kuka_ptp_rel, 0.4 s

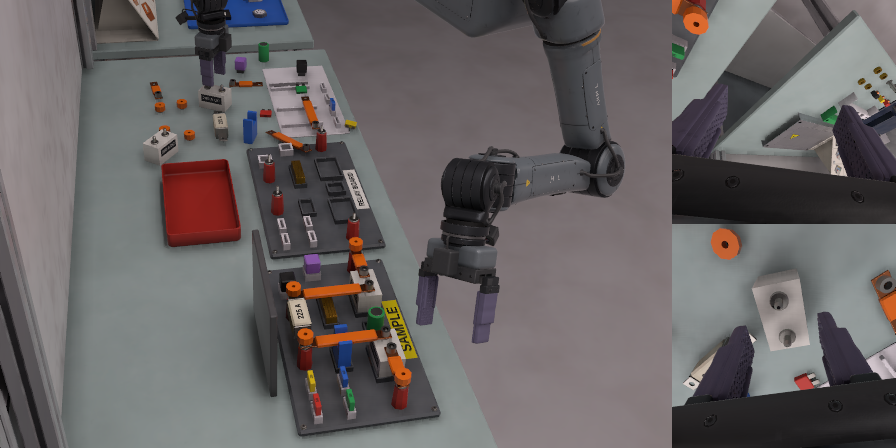R joints 71 84 -120 86 -42 1 -39, 283 -609 89, 0 0 -100, -74 -67 0, 58. L joints -19 15 20 126 18 -89 -17, 363 505 237, 31 41 -86, -26 90 34, 94. Torso joints 627. Base. Camera 970 1166 1098, -41 -68 -61, -87 49 5

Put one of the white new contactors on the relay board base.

R: PTP_REL {A1 -3.95, A2 -3.95, A3 -1.19, A4 -3.96, A5 4.93, A6 1.60, A7 0.65}
